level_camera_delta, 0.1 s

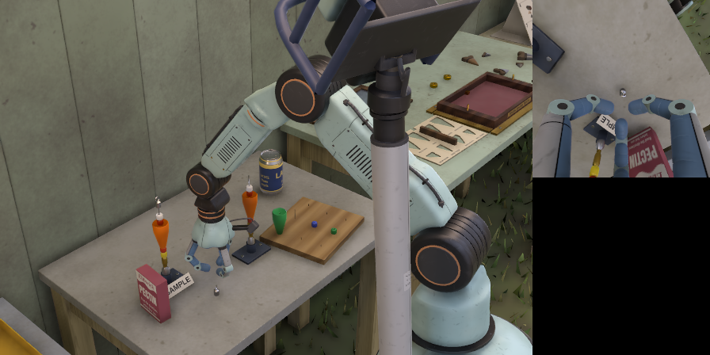R -136 1048 1314, 0 100 0, -45 0 -89, 23, tips 0 -20 132, 17 10 132, -16 10 133. Base. Camera 1119, -1 52 85, 100 2 0

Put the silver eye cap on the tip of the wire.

R500514500500482500501t500500500i500500500m500500500 B500500500
